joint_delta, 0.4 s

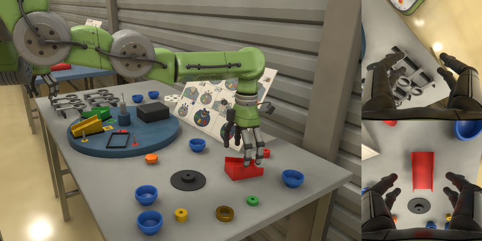R joints 13 21 43 24 146 107 -124, 598 -318 76, 0 0 -100, -23 -97 0, 99, tips 18 -58 146, 18 57 146, -18 58 147, -18 -58 147. L joints 70 -29 47 93 122 145 11, 185 483 103, 0 0 -100, -75 66 0, 72, tips 18 44 146, 18 -44 147, -18 -44 146, -18 44 147. Torso joints 788. Base. Camera 54 -868 489, 48 79 -39, 85 -52 0

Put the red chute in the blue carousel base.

R502505489499504491505499t500502500i500499500m500499500r500501500 L500499499501501499500501t500501500i500500500m500499500r500501500
